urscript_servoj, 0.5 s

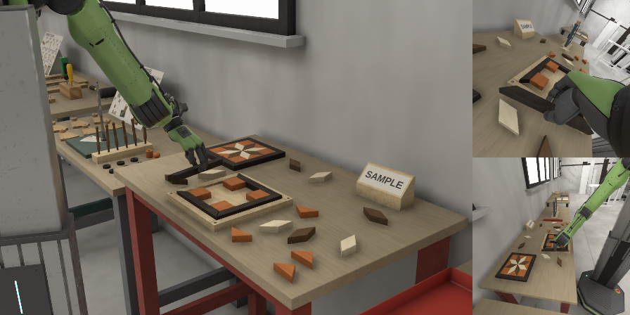R joints -3 30 82 -108 146, 288 -476 71, 6 -18 -98, -86 -51 4, 19, tips 15 30 124, 23 64 125, 6 64 125, -10 42 56. Torso joints 928. Base. Camera -1326 -341 683, 93 -15 -34, -17 -98 -4
servoj([-0.0451, 0.5243, 1.4354, -1.8855, 2.5474])
rq_move(205)
set_thumb([0.015, 0.030, 0.124])
set_index([0.023, 0.064, 0.125])
set_middle([0.006, 0.064, 0.125])
set_ring([-0.010, 0.042, 0.056])
set_torso([0.928])
set_base([0.000, 0.000, 0.0000])

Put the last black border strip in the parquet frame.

servoj([-0.0436, 0.5227, 1.4372, -1.8867, 2.5477])
rq_move(244)
set_thumb([0.017, 0.044, 0.120])
set_index([0.022, 0.056, 0.123])
set_middle([0.005, 0.057, 0.122])
set_base([0.000, 0.000, -0.1161])
